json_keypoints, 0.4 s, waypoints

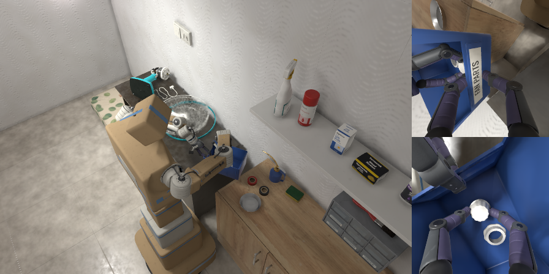R 427 -15 97, 0 21 -98, 100 -2 -1, 32, tips 0 -25 146, 0 24 146. L 391 43 108, 32 -57 -76, -38 65 -65, 0, tips 0 10 144, 0 -6 146. Camera -274 -991 1714, 35 56 -75, 81 -58 -5
{"right": {"points": [427.5, -39.9, 214.2, 401.2, -14.5, 97.0, 453.1, -15.3, 96.7], "thumb": [0.0, -24.9, 145.6], "index": [0.0, 23.5, 146.1]}, "left": {"points": [352.4, 111.0, 198.9, 387.6, 49.4, 101.6, 395.2, 36.3, 114.6], "thumb": [0.0, 9.9, 144.4], "index": [0.0, -6.0, 145.6]}}

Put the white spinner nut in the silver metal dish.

{"right": {"points": [427.2, -40.7, 291.8, 408.6, -15.4, 174.5, 444.6, -16.0, 174.3], "thumb": [0.0, -13.9, 142.9], "index": [0.0, 7.2, 141.0]}, "left": {"points": [351.8, 111.9, 199.2, 387.6, 49.3, 102.8, 395.1, 36.4, 116.0], "thumb": [0.0, -14.2, 131.3], "index": [0.0, 32.9, 115.6]}}
